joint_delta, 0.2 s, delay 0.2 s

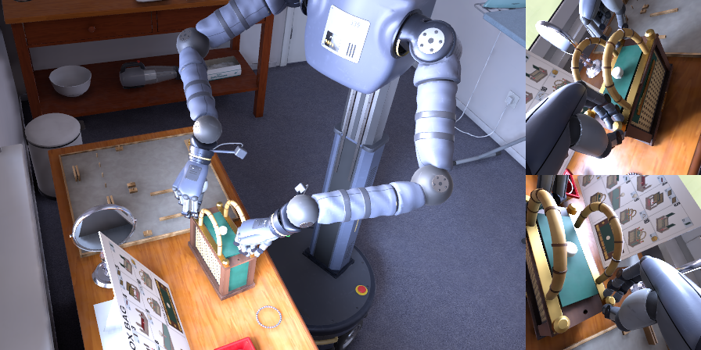R joints 51 31 -81 89 30 -50 47, 560 -75 147, 0 0 -100, 91 41 0, 8, tips 15 36 124, 24 59 125, 6 60 125, -10 42 57, -22 41 51. L joints 37 33 -52 82 67 -53 -33, 547 125 146, 0 0 -100, -48 88 0, 7, tips 14 -35 123, 25 -59 125, 6 -57 124, -10 -43 56, -22 -41 51. Torso joints 899. Base. Camera 1247 684 1202, -58 -46 -67, -68 73 9

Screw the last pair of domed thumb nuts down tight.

R461464543513397372659492t503524490i498487495m500489495r500500500l501500500 L501500500501500498502493t501477490i497511496m500510495r500500500l501501501 B500500500
